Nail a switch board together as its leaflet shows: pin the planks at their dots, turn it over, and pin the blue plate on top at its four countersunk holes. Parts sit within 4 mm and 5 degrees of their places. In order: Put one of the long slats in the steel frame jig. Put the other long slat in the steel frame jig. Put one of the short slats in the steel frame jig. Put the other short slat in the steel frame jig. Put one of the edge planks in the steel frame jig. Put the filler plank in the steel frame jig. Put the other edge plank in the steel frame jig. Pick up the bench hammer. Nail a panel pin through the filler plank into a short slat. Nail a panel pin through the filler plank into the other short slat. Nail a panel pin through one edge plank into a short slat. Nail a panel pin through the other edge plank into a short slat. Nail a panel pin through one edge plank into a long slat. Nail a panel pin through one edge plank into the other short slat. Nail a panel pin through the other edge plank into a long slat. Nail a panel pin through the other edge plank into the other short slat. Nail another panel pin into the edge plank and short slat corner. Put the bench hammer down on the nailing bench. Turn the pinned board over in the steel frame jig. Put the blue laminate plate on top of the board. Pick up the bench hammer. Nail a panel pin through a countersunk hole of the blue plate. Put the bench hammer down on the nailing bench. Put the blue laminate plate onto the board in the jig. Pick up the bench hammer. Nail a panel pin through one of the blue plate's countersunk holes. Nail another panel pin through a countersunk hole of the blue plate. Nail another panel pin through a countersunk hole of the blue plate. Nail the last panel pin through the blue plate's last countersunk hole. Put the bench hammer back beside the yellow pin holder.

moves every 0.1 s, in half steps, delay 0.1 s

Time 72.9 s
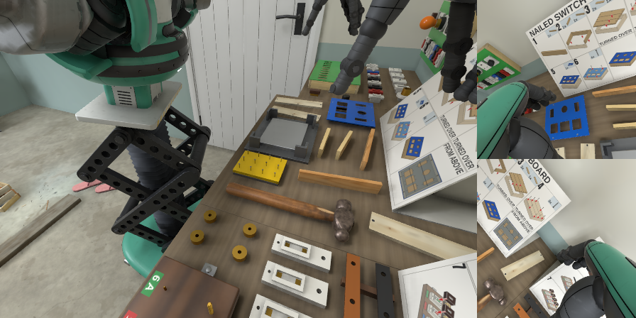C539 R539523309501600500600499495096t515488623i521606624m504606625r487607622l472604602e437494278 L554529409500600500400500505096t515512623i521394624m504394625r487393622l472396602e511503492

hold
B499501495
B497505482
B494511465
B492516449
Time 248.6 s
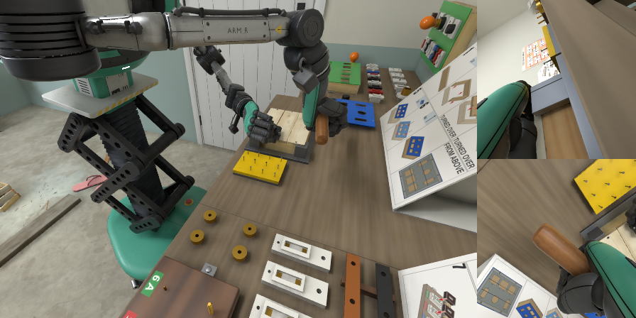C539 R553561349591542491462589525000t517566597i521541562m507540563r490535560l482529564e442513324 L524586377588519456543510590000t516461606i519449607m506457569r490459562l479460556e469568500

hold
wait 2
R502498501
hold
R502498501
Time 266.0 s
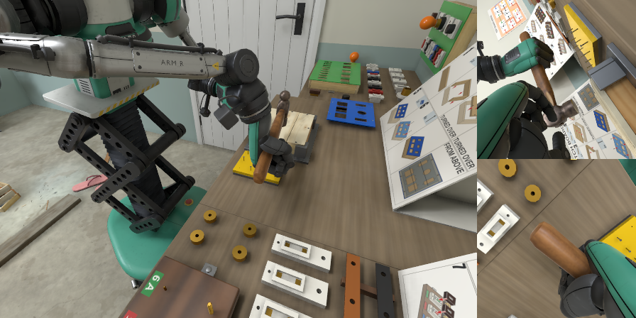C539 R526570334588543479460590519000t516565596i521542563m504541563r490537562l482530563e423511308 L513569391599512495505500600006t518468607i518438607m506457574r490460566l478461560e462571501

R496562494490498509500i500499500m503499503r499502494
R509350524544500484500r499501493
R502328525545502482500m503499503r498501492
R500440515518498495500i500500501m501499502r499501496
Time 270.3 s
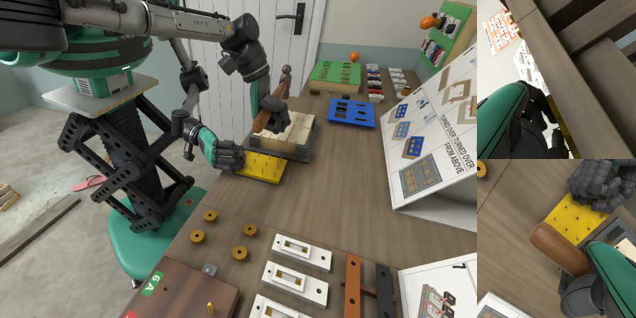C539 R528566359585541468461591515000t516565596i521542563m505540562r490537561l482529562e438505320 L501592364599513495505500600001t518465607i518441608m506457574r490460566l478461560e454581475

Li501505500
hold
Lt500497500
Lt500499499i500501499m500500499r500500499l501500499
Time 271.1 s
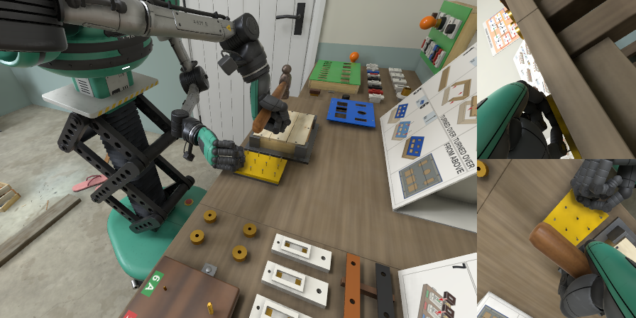C539 R528566359585541468461591515000t516565596i521542563m505540562r490537561l482529562e438505320 L501592364599513495505500600000t518461606i519448608m506457572r490460564l479461558e454581475

R499496502 L500498500
R508496508 L500494500
R518496514509498500500 L499490502r500499499
R528494521512496499500 L497482501
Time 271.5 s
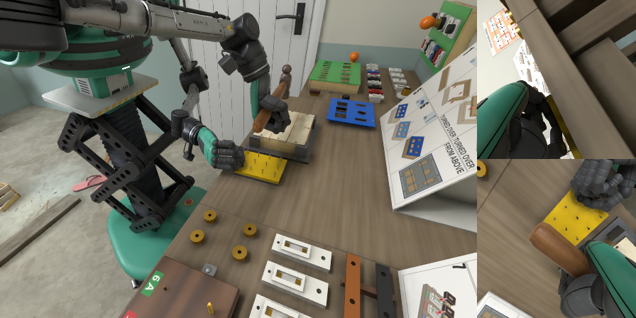C539 R528566359585541468462591515000t516565596i521542563m505540562r490537561l482529562e439505321 L501592364599513495505500600000t518460606i519449608m507457571r490460563l479461557e454581475

R536492527512496499500 L497474501
R543492532512496497500 L500452504502502501500
R547490533512496497500 L507434514
R548490534514496497500 L530442541500508500500
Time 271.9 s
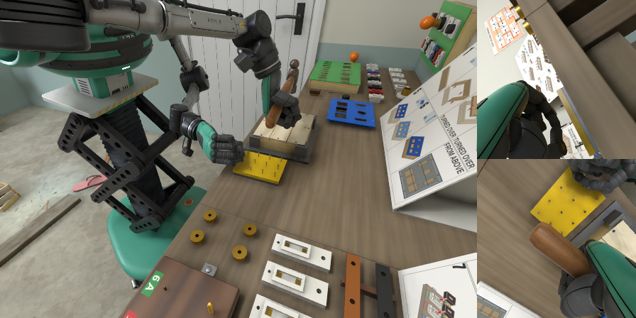C539 R536566364587541472462591517000t516565596i521542563m505540562r490537561l482529562e443506325 L501587365599513495506500600000t518460606i519449608m507457571r490459562l479461557e454581476

R548490534514494497500 L550464570500514500500e547468588
R548490534512494497500 L564484589500518500500e553454615
R548490534512494497500 L567492591500520500500
R548490536512496497500 L567496591500520500500
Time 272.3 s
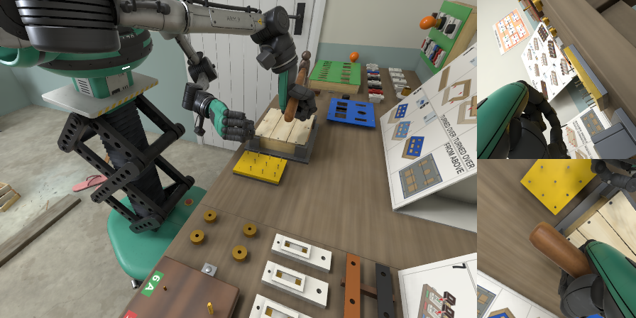C539 R546564371588541477463591521000t516565596i521542563m505540562r490537561l482529562e448508332 L509578376598514486514500599000t518460606i519449608m507457571r490459562l479461557e462575491

R548490534514496497500 L568496589500518500500
R547490533514494497500 L566498590500518500500
R545490531512494497500 L567498591502518501500
R541490531512496497500 L567496591502518501500
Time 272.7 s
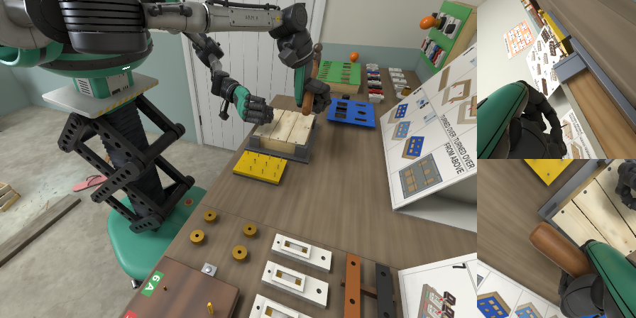C539 R556563378589541482464590525000t516565596i521542563m505540562r490537561l482529562e453511341 L523578394595514473527500596000t518460606i519449608m507457571r490459562l479461557e467561512

R538492528512496497500 L566496588500518500500
R533492523 L560502578500518500500
R527492518508498497500 L550506565500514500500
R519492517509498500500 L532516542500508500500
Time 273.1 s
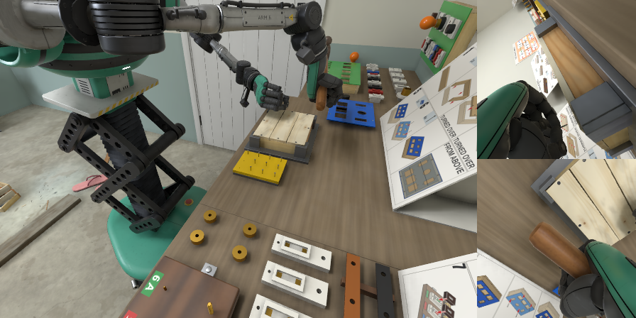C539 R565562384591540486465589528000t516565596i521542563m505540562r490537561l482529562e457513351 L536578411591515461540499592000t518460606i519449608m507457570r490459562l479461557e464552525

R512494512509498500500 L514522519
L502518505
hold
L498500499500500500500
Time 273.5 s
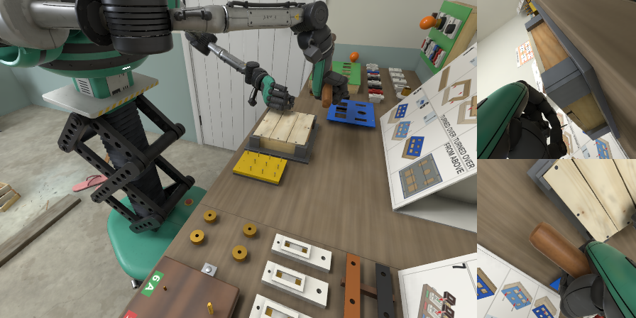C539 R568561386591540488465589529000t516565596i521542563m505540562r490537561l482529562e458514356 L541582417589515457543500590000t518460606i519449608m507457570r490459562l479461557e460555525

hold
hold
L499502497494500504500t500498500l500499499
L498506495490500507500m500500499
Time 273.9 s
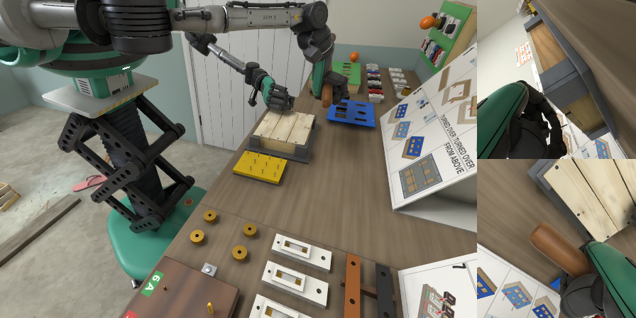C539 R568561386591539488465589529000t516565596i521542563m505540562r490537561l482529562e458514355 L541582417589515457543500590000t518460606i519449608m507457570r490459562l479461557e460555525

L498506495491500505500i500502499
L499504497r500500499
L498504499
L497504501500500500500
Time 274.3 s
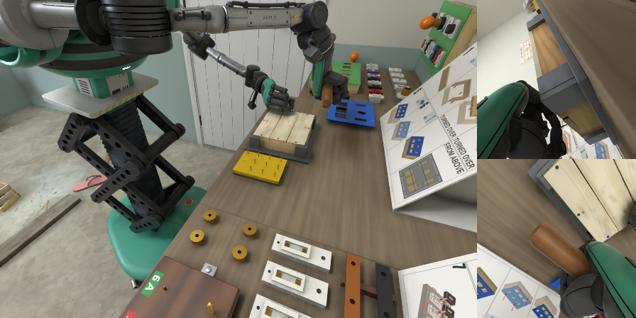C539 R568561386591539488465589529000t516565596i521542563m505540562r490537561l482529562e458514355 L541583416589516456543506590000t517460606i519449608m507457570r490459562l478460556e457559522

L499504502
L500506500
L500508500
L498510499
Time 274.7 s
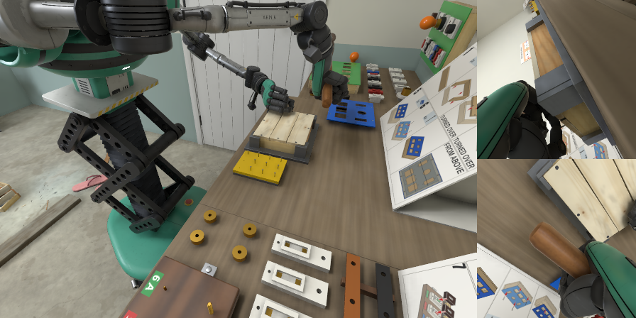C539 R568561386591539488466589529000t516565596i521542563m505540562r490537561l482529562e458514355 L541584416589516456543506590000t517460606i519449608m507457570r490459561l478460556e457560522

L499510502
L498510499
L498506499
hold
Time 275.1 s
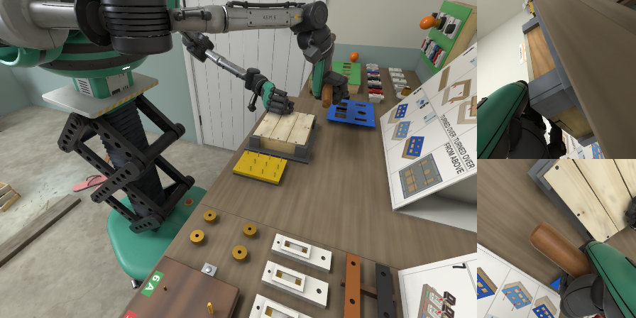C539 R568561386591539488466589529000t516565596i521542563m505540562r490537561l482529562e458514355 L541586416589516456543506590000t517460606i519449608m507457570r490459561l478460556e456561521

hold
R465492485496504505500 L500504500
R429488469488510508500e481482428 L500506500
R400482454481514509500 L498506499
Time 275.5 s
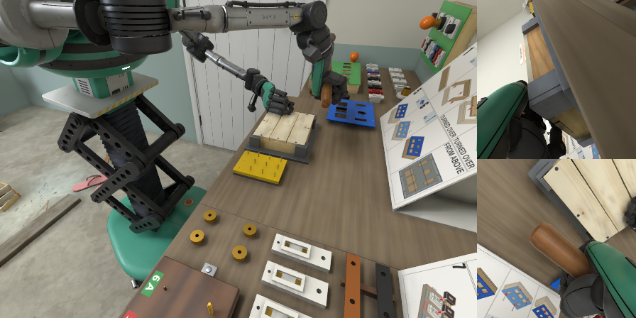C539 R566561385591540486465590527000t516565596i521542563m505540562r490537561l482529562e458513353 L541586416589516456543506590000t517460606i519449608m507457570r490459561l478460556e456561521

R391482450480516511500
R399484456482514512500
R421488466487512510500
R456492481493508506500
